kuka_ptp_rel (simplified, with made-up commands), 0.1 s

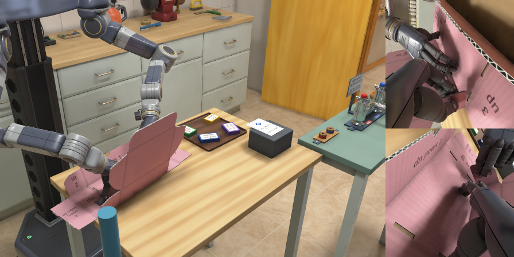R joints 39 53 -70 64 84 -68 -84, 558 -142 -4, 22 2 -97, -3 100 2, 96, tips 14 -37 105, 20 130 107, 6 130 108, -13 131 105, -30 124 84. L joints 37 60 -96 87 56 -30 -52, 562 13 42, 67 -3 -74, 5 100 0, 0, tips 13 -36 124, 23 -50 125, 6 -49 124, -10 -43 56, -22 -42 51. Torso joints 559. Base. Camera 1305 -756 741, -53 70 -48, 79 61 1

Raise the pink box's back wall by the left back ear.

R: SET_middle({middle_x -1.1, middle_y 0.2, middle_z 0.1})
L: PTP_REL {A1 0.64, A2 -1.26, A3 -0.15, A4 0.61, A5 -2.97, A6 0.49, A7 0.57}
L: GRIP(0.6)
